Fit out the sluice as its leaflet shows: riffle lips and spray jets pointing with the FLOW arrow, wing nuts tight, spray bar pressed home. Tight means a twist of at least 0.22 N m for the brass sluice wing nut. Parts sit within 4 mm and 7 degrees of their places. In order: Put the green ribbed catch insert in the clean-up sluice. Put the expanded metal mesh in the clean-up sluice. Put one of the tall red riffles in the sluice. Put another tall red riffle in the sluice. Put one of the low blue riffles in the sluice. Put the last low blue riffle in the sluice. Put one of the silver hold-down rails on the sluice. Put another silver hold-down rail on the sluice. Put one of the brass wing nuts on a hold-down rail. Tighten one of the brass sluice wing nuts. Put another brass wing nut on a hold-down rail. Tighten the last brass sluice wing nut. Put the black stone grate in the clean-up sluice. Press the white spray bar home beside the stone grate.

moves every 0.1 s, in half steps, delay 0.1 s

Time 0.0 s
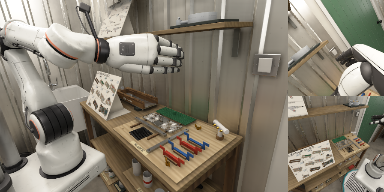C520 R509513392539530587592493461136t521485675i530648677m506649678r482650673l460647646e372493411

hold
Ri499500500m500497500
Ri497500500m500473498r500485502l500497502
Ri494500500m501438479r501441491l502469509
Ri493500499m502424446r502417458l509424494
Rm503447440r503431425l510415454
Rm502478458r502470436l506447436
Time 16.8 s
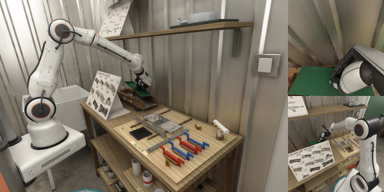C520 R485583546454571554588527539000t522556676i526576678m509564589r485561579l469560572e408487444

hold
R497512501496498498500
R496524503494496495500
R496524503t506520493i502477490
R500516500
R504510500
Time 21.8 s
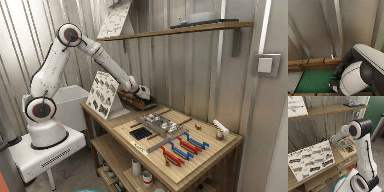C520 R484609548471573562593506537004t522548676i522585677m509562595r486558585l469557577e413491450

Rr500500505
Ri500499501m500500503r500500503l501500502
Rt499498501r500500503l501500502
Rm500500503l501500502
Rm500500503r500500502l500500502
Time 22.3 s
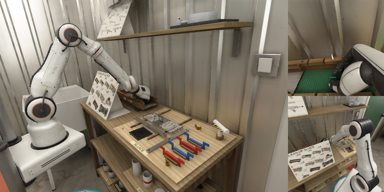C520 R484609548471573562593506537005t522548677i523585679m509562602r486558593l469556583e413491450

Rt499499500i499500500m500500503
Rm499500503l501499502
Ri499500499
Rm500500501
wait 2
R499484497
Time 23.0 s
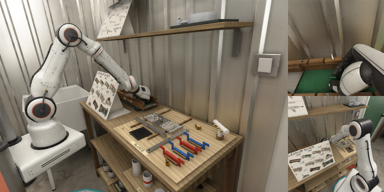C520 R484609548471573561593506537004t522548677i522584678m509562605r486557594l470555585e413491450

R499466497t499498500i500501501
R500448496t499499500
R507442490t500501499
R529450470500498500500
R548460448t501501500
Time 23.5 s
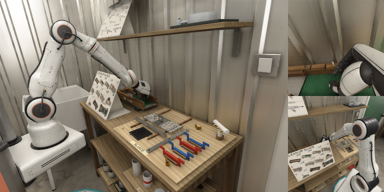C520 R487597545471573562593505537005t521548676i522585679m509562605r486557594l470555585e408487445

R558478429500496500500
R557492421
R555498413
R549498411500498500500
R544496408501496498500
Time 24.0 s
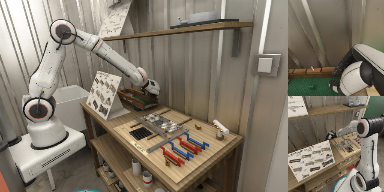C520 R502594523470573561592505539004t522548677i522585679m509562605r486557594l470555585e414488438

R540498406
R539498405500498500500
R535498408
R535500403500498500500
R534500405500496500500
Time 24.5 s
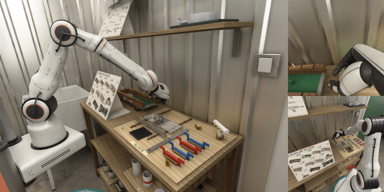C520 R514594497470573561591504541004t522548677i522585679m509562605r486557594l470555585e420490429

R531502403
R529502403498498499500
R523504400498496499500
R517504403
R509510406500498500500
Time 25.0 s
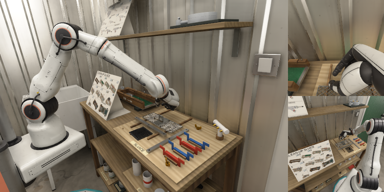C520 R521596470468574559590504543004t522548677i522585679m509562605r486557594l470555585e426494420

R505510415
R501514431500498500500
R499514448
R498516472
R498512490
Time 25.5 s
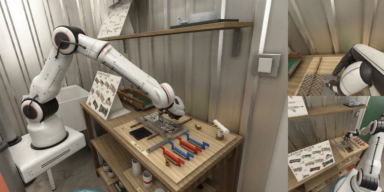C520 R523600453468574560590504544004t522548677i522585679m509562605r486557594l470555585e430497413

R498508499
hold
hold
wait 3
R496498503
hold
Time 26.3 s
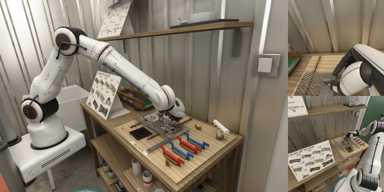C520 R523601453468574559590504544004t522548677i522585679m509562605r486557594l470555585e430498412

R496498503
hold
hold
hold
R493508510
R489520521
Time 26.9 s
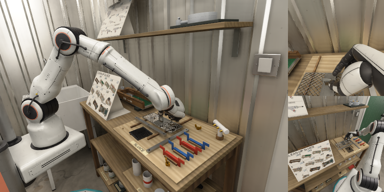C520 R522602454468574559590504544004t522548677i522585679m509562605r486557594l470555585e430498413

R486524529
R486522529
R488516523
R490510515
R495504506
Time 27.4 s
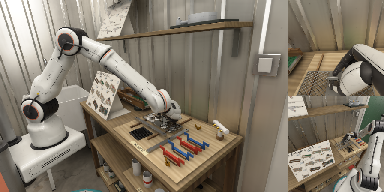C520 R519607460468574559590504544004t522548677i522585679m509562605r486557594l470555585e431498415

R496500503
hold
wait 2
Rt500505500i501494500
hold
Rt500505500i501493500
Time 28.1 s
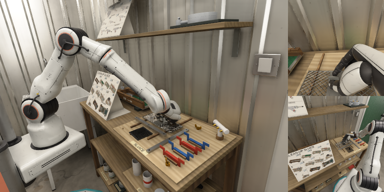C520 R519608461468574559590504544000t522552677i523581679m509562605r486557594l470555585e431498415

Rt499505500i500493500
Rt499505500i500494500
Rt500505500i500496499
Rt501507498i502490497m500500499r500500499l500500499
Rt502514495i503483494m500500496r500500496l501500496
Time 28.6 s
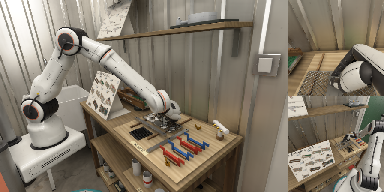C520 R519607461468574559590504544000t521555677i523577679m509562605r486557594l470555584e431498415

Rt502520492i504477491m500499495
Rm500500495r500500496l501501496
R499496502t502521492i504478491m500500495r500500496l501501496
R499492502i504478492m500500496r500500496
R497484501m500500496r500501496l500501497
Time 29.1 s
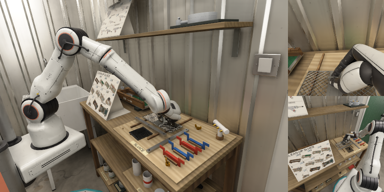C520 R519607461468574559590504544000t521556677i524575679m509562597r486557586l470556578e431498415

R498474499m500500496r500501496l500501497
R498472499m500500496r500501496l500501497
R498476499m500500496r500501496l500501497
R497484501
Rt503521492m500502498r499502498l500501498
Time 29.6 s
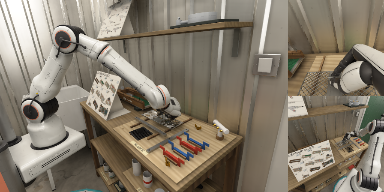C520 R519602461468574559590504544000t521556677i524574679m509562591r486559581l469558573e428496416

R497496501
hold
Rm500501499r500502499l500501500
R498488504
R495472511
R489456526497500501500
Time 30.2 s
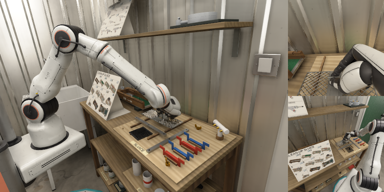C520 R519600461468574559590504544000t522555677i524574679m509564589r486561580l469560572e427495416

R482444545496500503500
R475436563496500503500
R469432574497500505500
R467440584497500505500
R464452594496502504500
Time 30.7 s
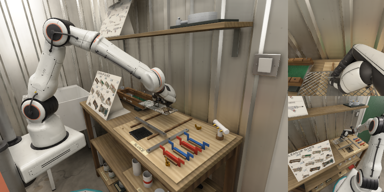C520 R513585477466574557590508543000t522555677i524574679m509564589r486561580l469560572e415487423

R462466597495502506500
R461476599496502507500
R462488602496502507500
R461494604496502504500
R461498604496502504500
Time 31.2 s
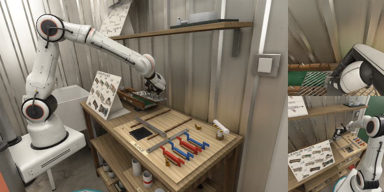C520 R502578504462575555590516541000t522555677i524574679m509564589r486561580l469560572e406484431

R460500603496502507500
R463504600496502507500
R462510602496502504500t504522492i503479492
R463516596496502504500
R467520588496502504500
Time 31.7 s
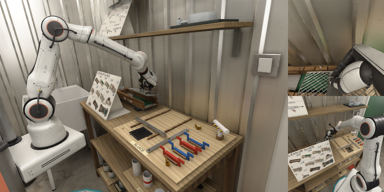C520 R491580532458575551589524539000t522556677i526574679m509564589r486561580l469560572e406485440

R472528573498502504500
R479532550499502502500
R487530527
R496522509
R499514497
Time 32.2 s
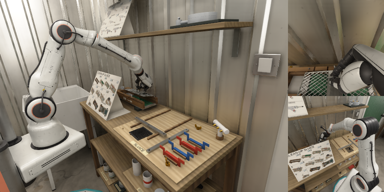C520 R485588548456575550589527537000t523556677i527574679m509564589r486561580l469560572e409488446

hold
hold
R501496498500502500500
hold
Rt504522492
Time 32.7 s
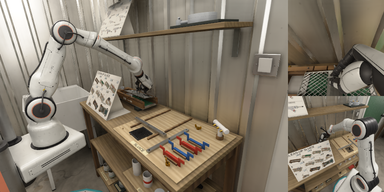C520 R485590547457575551589527536000t523556677i527574679m509564589r486561580l469560572e409488446

hold
hold
hold
R499498497
hold
hold
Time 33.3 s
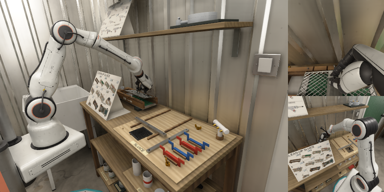C520 R486590547457575550589527536000t523555677i527574679m509564589r486561580l469560572e409488446

hold
R496500498496504500500
R496504498491508500500t505522492
R496506498494508499500
R500510500
R504510502
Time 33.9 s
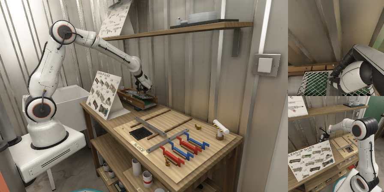C520 R485591547459577549591528531000t524555677i527574679m509564589r486561580l469560572e408488447

R509512504
R505514503
R500518500501500498500
R493516496506500492500
R489512495512500486500
